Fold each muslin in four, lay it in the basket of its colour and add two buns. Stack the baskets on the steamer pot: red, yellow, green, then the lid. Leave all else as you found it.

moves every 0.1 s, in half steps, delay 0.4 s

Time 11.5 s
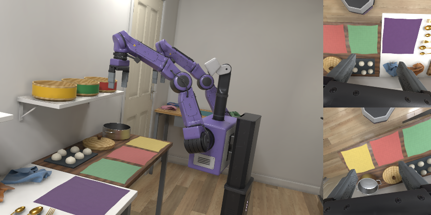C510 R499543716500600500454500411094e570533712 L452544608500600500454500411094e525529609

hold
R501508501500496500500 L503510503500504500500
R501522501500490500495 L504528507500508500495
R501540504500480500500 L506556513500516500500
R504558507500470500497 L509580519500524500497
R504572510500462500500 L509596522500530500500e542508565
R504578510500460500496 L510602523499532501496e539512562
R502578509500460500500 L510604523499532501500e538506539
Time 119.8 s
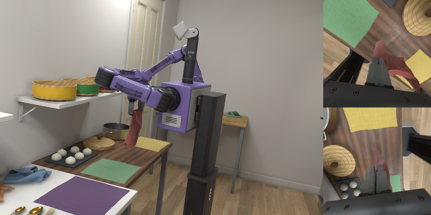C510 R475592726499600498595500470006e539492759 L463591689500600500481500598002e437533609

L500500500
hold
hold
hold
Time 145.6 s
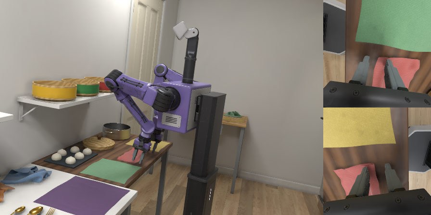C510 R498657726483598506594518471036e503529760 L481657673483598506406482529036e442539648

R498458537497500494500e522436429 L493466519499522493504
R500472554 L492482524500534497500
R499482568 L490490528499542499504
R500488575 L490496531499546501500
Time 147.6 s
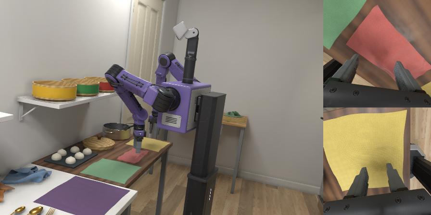C510 R501640776500600500595500470042e508508743 L477647694500600500482500598080e443533646

R502488574e501514528 L490500531501544501500
R502490562e500512524 L493498528501536499500
R500492548e500510518 L495498521500528500500
R500496527e500504508 L497500511500516500500
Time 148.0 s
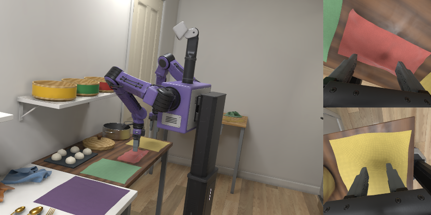C510 R501638788500600500595500470039e508509747 L475647699501600500507500600088e442535647

Re501502504 L498500504500508500503
hold
hold
hold
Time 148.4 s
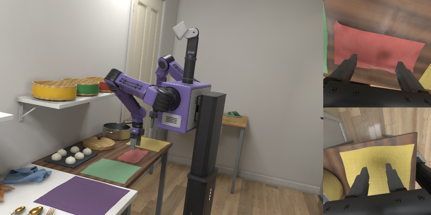C510 R501637798500600500595500470039e508512752 L474647704501600500528500596088e442538648

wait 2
L500520500501500501500
L500542500
L501558499
L501556499
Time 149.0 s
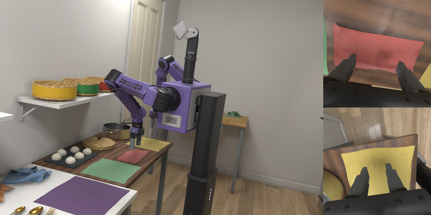C510 R501637799500600500595500470039e508512752 L474647704501600500530500595091e442538648

L500544500e500532508
L500530500e498528504
L500522500e499518501
L500518500e500512503
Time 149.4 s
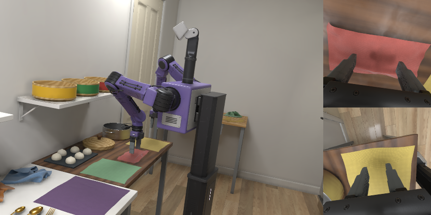C510 R501637799500600500595500470039e508512752 L474653704500600500530500595091e442542650

hold
hold
R500500500 L500504500500500500497
hold
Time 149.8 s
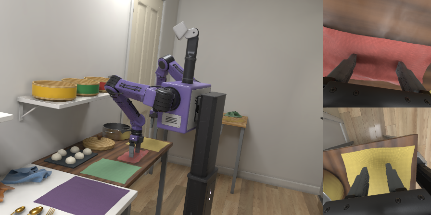C510 R501637799500600500595500470039e508512752 L474659704500600500530500595091e442547651

hold
hold
hold
L500504500500500500490
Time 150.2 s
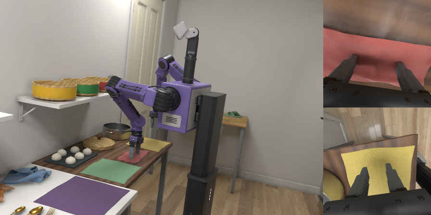C510 R501637799500600500595500470039e508512752 L474660704500600500530500595088e442548652

L500504500500500500490
L499504499500500500503
hold
L499504499500500500491
L499504499500500500490
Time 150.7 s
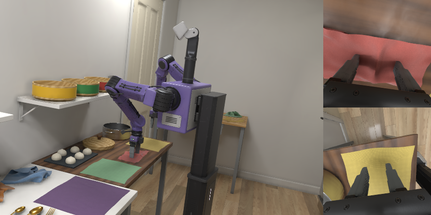C510 R501637799500600500595500470039e508512752 L474660704500600500530500595079e443548652

hold
L500504500500500500503
L500504500500500500495
hold
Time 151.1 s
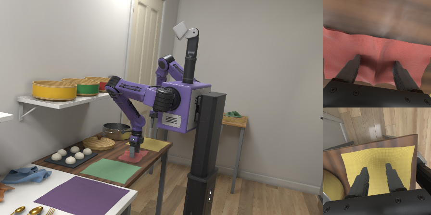C510 R501637799500600500595500470039e508512752 L474660704500600500530500595072e443548652

hold
hold
L499504499500500500492
hold
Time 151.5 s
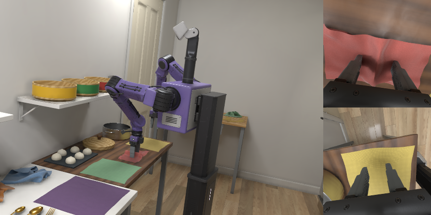C510 R501637799500600500595500470039e508512752 L474660704500600500530500595067e443547652

hold
hold
L499504499500500500493
hold
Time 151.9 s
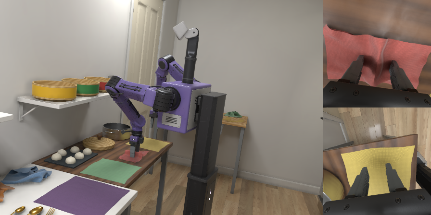C510 R501637799500600500595500470039e508512752 L474660704500600500530500595059e443547652

hold
hold
L500504500500500500492
hold
hold
